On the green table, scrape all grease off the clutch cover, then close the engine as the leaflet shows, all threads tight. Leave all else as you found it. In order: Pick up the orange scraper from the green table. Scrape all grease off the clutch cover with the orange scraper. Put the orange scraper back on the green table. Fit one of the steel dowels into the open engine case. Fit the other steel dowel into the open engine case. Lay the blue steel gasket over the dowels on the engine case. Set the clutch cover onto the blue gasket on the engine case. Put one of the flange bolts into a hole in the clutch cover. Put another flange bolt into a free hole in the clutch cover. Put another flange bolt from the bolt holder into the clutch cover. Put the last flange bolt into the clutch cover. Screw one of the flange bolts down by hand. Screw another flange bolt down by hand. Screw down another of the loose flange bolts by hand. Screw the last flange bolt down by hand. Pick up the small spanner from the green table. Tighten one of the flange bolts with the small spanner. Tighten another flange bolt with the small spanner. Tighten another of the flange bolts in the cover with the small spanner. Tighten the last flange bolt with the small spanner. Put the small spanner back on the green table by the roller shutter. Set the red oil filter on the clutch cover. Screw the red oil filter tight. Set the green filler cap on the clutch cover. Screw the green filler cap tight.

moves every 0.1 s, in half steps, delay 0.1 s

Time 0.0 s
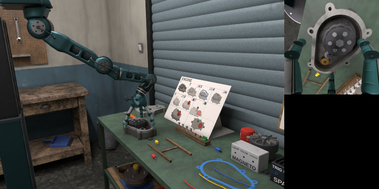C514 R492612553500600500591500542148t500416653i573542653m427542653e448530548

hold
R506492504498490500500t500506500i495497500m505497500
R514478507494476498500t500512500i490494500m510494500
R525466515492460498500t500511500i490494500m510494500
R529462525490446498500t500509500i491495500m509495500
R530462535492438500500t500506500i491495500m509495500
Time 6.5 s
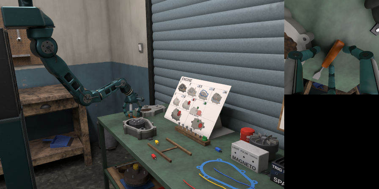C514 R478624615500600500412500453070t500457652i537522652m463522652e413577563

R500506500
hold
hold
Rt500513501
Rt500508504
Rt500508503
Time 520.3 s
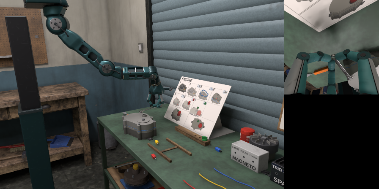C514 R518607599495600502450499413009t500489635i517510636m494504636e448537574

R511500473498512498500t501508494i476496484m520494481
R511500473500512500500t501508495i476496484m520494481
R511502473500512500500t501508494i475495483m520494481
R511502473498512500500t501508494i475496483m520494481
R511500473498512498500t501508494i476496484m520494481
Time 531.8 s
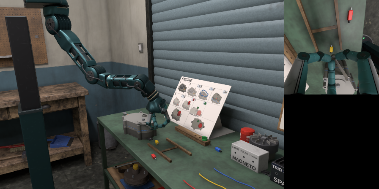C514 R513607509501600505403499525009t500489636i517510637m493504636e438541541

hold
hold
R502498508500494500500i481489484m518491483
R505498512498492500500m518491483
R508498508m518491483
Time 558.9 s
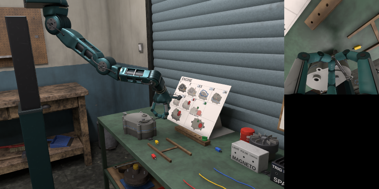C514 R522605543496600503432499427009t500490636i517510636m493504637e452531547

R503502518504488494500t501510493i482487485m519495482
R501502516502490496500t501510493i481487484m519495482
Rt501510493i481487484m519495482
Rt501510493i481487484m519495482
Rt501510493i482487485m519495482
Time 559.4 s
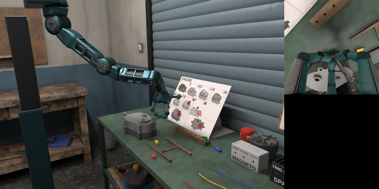C514 R523606545498600504437502423009t500490636i517510636m493504637e451531548

Rt501510493i482487485m519495482
R498502500t501510493i481487484m519495482
R496504500500498500500t501510493i481487484m519495482
R494502498t501510493i481487484m519495482
R492500494t501510493i482487485m519495482
R492500492t501510493i482487485m519495482
R492500492t501510493i481487484m519495482
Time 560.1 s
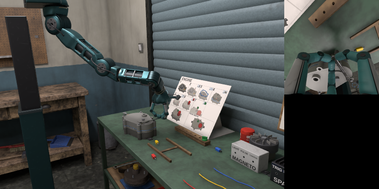C514 R521606545498600504437502422009t500490636i517510636m493504637e450533548

R492500494t501510493i481487484m519495482
R492500494t501510493i481487485m519495482
R492500494t501510493i482487485m519495482
R492500494t501510493i482487485m519495482
R494500496t501510493i481487484m520495482
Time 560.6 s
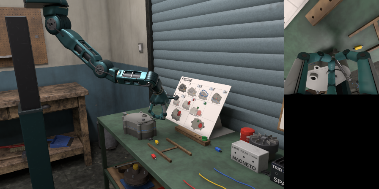C514 R519606543499600504437502422009t500490636i517510636m493504637e447535547

R496498496t501510493i481487484m520495482
Rt501510493i481487485m520495482
Rt501510493i482487485m520495482
Rt501510493i482487485m520495482
Rt501510493i481487484m520495481
Rt501510493i481487484m520495481
R498502496t501510493i481487485m520495482
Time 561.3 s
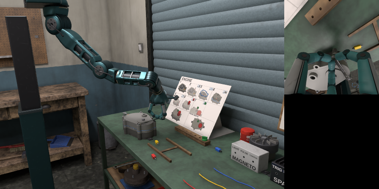C514 R519606543499600504437502422009t500490636i517510636m493504637e447536547

R500502492t501510493i482487485m520495482
R501502488500502500500t501510493i482487485m520495482
R503502486500506500500t501510493i481487485m520495482
R503502486500508500500t501510493i482488485m519496482
R503502484500508500500t501509493i482488486m519496482
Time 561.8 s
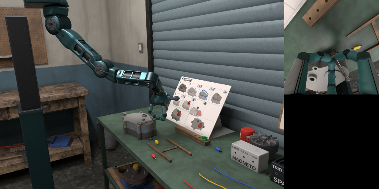C514 R520607541499600504434502425009t500490636i517510636m493504637e448534546

R503502484500508500500t501510493i482488486m519496482
R503500482498510500500t501510493i482487485m519496482
R503500480498510500500t501510493i481487485m520496482
R503500478500510498500t501510493i481487484m520495482
R503500476500510498500t501509493i481487484m520495482
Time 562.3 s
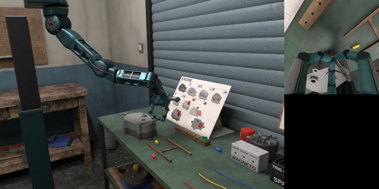C514 R520607539498600504428502431009t500490636i517510636m492504637e448534545

R503500476498510500500t501509493i481487484m520495482
R503500474498510500500t501510493i481487485m520495482
R503500474500512500500t501510493i481487485m520495482
R501500474500512498500t501509493i481487485m520495482
R501500474498510498500t501509493i481487485m520495482
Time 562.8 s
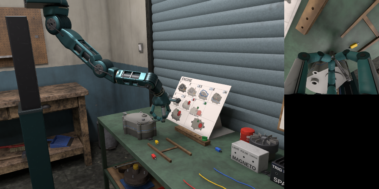C514 R521607536499600505421502438009t500490636i517510636m492504637e448534545

R501500474498510500500t501510493i482487485m520495482
R501500472498512500500t501510493i481487485m520495482
R499500472498512500500t501510493i481487484m520495482
R499500472500512500500t501509493i481487484m520495482
R499500472500510500500t501509493i481487485m520496482
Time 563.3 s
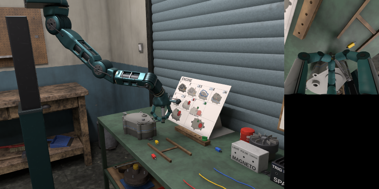C514 R522607533499600505415502448009t500490636i517510636m492504637e447535544

R497500472498510498500t501509493i481487485m520496482
R497500472498512498500t501510493i482488485m520496482
R497500472498512500500t501510493i481487485m520496482
R497502472500510500500t501509493i481487484m520496482
R495502472500510500500t501509493i481487484m520496482
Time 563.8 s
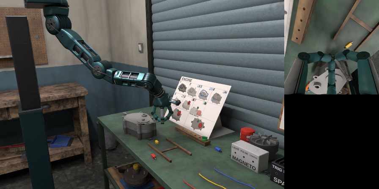C514 R522607530500600504411502455009t500490636i517510636m492504637e446535543

R495500472498510500500t501509493i482488485m520496482
R495500472498510500500t501509493i482488485m520496482
R493500472498512500500t501509493i481487484m520496481
R493502472498512500500t501509493i481487484m520496482
R492502468498510500500t500512490i482490485m518489482
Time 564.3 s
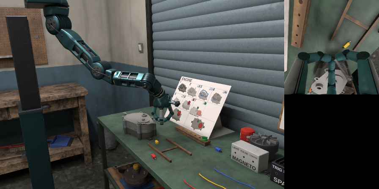C514 R522607528500600505407502465009t500490636i516509636m492505637e445536543

R490500466498510500500
R488500463498512498500
R498500494500498500500
hold
hold
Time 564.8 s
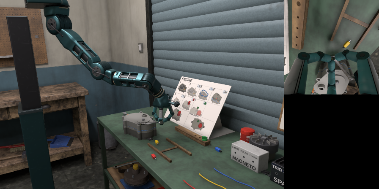C514 R522607528500600505405502468009t500490636i516509636m492505637e445537543

hold
R496502490
R496500490
R496498494496494498500
R494496502494480498500
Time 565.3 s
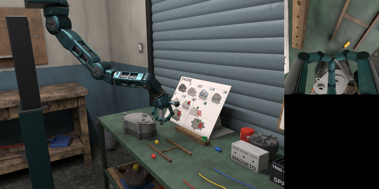C514 R522607528500600505406502467009t500490636i516509636m492505637e445536543

R496496506496478498500
R504498504498488500500
R512500501
R522496501
R528492503
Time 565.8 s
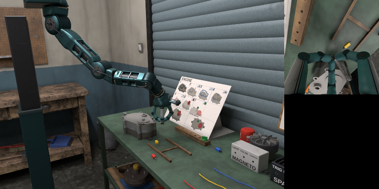C514 R522607529500600503410501457009t500490635i516510636m492504637e446535544

R528490501
R518496501
R506498502
hold
hold
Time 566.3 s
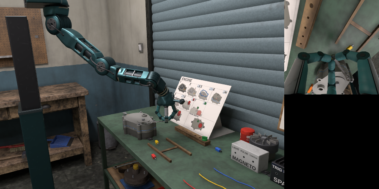C514 R527605530501600502410502457009t500490635i517510636m492504637e450531543

hold
R500482498
R500464500500498500500
R495454512500490500500
R485454529500480500500
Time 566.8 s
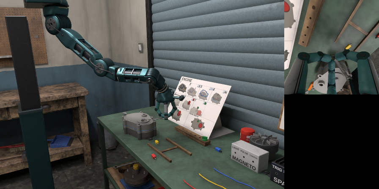C514 R526600530501600502410502456009t500490635i517510636m492504637e449532544

R476466547500472502500
R467482564500466504500
R464496574500464504500
R460502576500464504500
R456504578502466506500
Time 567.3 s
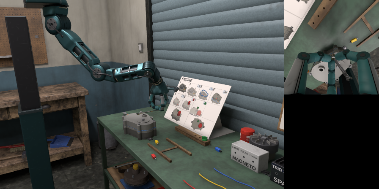C514 R519594545499600502427501432009t500490635i517510636m492504637e444539550

R454506578502466506500
R452508578502464504500
R450508579502464504500
R450508579502466504500
R450510579502466504500
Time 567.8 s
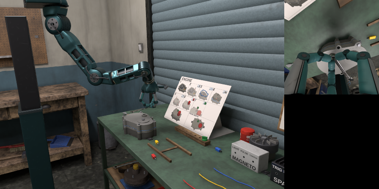C514 R504596568495600502456499410009t500490635i517510636m492504637e435548560

R448510575502464504500
R445508573504464502500t500511491i482489484m519491482
R445508571504466502500
R445510569502466502500
R445510567502464500500i482489484m519491482
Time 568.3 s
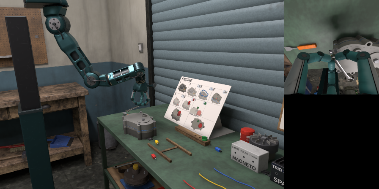C514 R491598586493600502484501401009t500490635i517510636m492504637e428552566

R447508565502464498500i482489484m519491482
R449510559502466498500i482489484m519491482
R452514550502468496500i482489484m519491482
R468520534502478496500i482489484m519491482
R483524515502488498500i482489484m519491482
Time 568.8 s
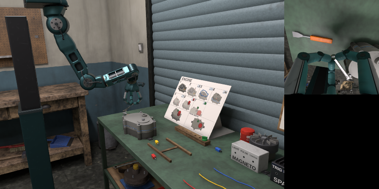C514 R478602603496600501517502401009t500490635i517510636m492504637e419556572

R494518504i482489484m519491482
Ri482489484m519491482
Ri482489484m519491482
Ri482489484m519491482
Ri482489484m519491482
Ri482489484m519491482
Ri482489484m519491482
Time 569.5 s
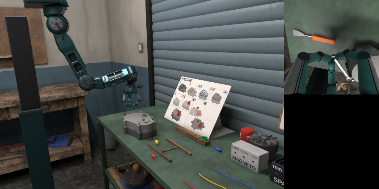C514 R477605603496600502518502402009t500490635i517510636m492504637e418556572

Ri482488484m519491482
R500500500498498500500t500511492i482488484m519491482
R494504498498494500500i482488484m519491482
R490508498498490500500i482488484m519491482
R492506498498492500500i482488484m519491482
Ri482488484m519491482
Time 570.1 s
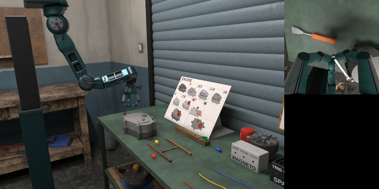C514 R476606603496600500524501403009t500490635i517510636m492504637e418556572

Ri482488484m519491482
Ri482488484m519491482
Ri482488484m519491482
R500500498i482488484m519491482
R498500494i482488484m519492482
R498500492i482488484m519492482
R500500490i482488484m519492482
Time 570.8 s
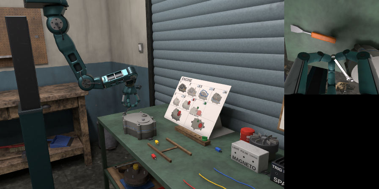C514 R475606602496600500524501403009t500490635i517510636m492504637e417556572

R500500490i481488484m519492482
R500500490i481488484m519492482
R500500490500500502500i481488484m519492482
R499500488i481488484m519492482
R499500488i481488484m519492482
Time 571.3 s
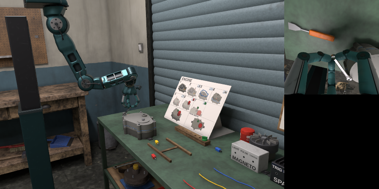C514 R475606599496600500524501403009t500490635i517510636m492504637e417556571

R500500490m519492482
R500498494i481488483m519492482
R500500492i481488483m519492482
Ri481488483m519492482
Ri481488483m519492482
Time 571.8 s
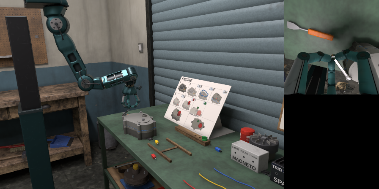C514 R475606598496600500524501403009t500490635i517510636m492504637e417556571

Ri481488483m519492482
R500500498500500500500i481488483m519492482
Ri481488483m519492482
Ri481488483m519492482
Ri481488483m519492482
Ri481488483m519492482
Ri481488483m519492482
R500500496i481488483m519492482
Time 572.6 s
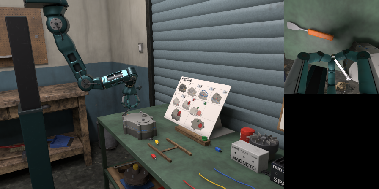C514 R475606598496600501524502403009t500490635i517510636m492504637e417556571

R504502494498500500500i481488483m519492482
R510502490498502498500i481488483m519492482
R521504485498514498500i481488483m519492482
R531504480500526500500i482488484m519492482
R533502478500532500500i482488484m519493483
R531502476500534500500i481488484m518493483
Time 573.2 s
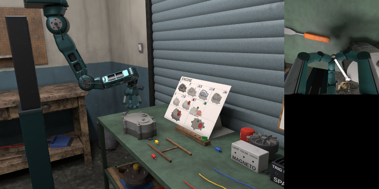C514 R479607597496600500514501401009t500490635i517510636m493504637e419556570

R529500475500534500500i481487483m518493483
R529500473500534500500t501510492i481487483m518493483
R525500471498532500500t501510492i481488483m518493483
R525500471498532500500t501510492i481488483m518493483
R523502469500534500500t501510492i481488483m518493483
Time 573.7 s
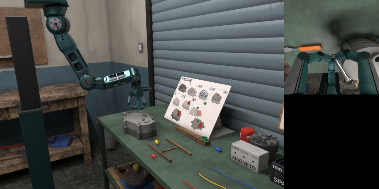C514 R488607592496600502482501402009t500490635i517510636m493504637e421555569

R520500467500534498500i481487483m518493483
R518500465498532498500t501510492i481487483m518493483
R516502465498532500500i481488483m518493483
R514502463500532500500i481488483m518493483
R512500463500532500500i481488483m518493483
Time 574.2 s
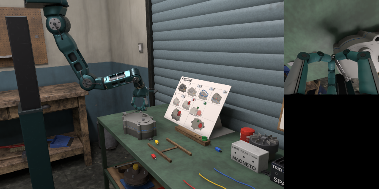C514 R494607585497600502452501412009t500490635i517510636m493504637e422555567

R510500463500532500500i481487483m518493483
R506500464500530500500t501510493i481487483m518493484
R503500476498520500500t501510493i481487483m518493484
R498502490498506500500t501510493i481487483m518494484
Rt501510493i481487483m518494484
